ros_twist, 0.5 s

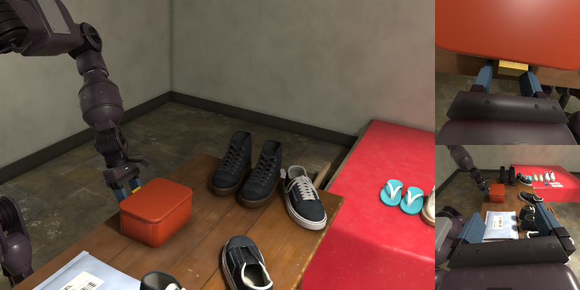R 559 -123 852, 5 99 -15, 98 -1 22, 94. L 392 455 539, 40 0 -92, 0 -100 0, 52. Camera 1131 -380 1262, -42 79 -44, 87 49 5

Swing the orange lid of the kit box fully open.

right_twist: {linear: {x: 0.000, y: 0.000, z: 0.000}, angular: {x: 0.00, y: 0.00, z: 0.00}}
right_gripper: {position: 0.094}
left_twist: {linear: {x: -0.004, y: 0.012, z: -0.050}, angular: {x: 0.01, y: -0.66, z: 0.01}}
left_gripper: {position: 0.052}
